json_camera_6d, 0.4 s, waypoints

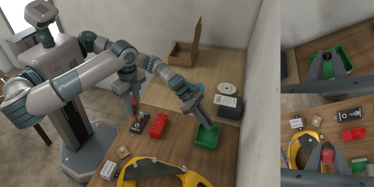R -27 63 790, 9 73 67, 69 -54 49, 29. L 332 151 934, 62 78 8, -64 57 -53, 22. Base. Camera 875, -9 -73 -67
{"right": {"position": [-0.027, 0.063, 0.790], "rotation": [-0.722, -0.414, 0.555, 0.686, -0.537, 0.491], "gripper": 0.029}, "left": {"position": [0.332, 0.151, 0.934], "rotation": [0.454, -0.276, -0.847, -0.636, 0.565, -0.526], "gripper": 0.022}, "base": [0.000, 0.000, 0.000]}

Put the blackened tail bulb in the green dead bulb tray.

{"right": {"position": [-0.027, 0.063, 0.790], "rotation": [-0.722, -0.414, 0.555, 0.686, -0.536, 0.492], "gripper": 0.019}, "left": {"position": [0.334, 0.177, 0.955], "rotation": [0.454, -0.276, -0.847, -0.636, 0.565, -0.525], "gripper": 0.000}, "base": [0.000, 0.000, 0.000]}
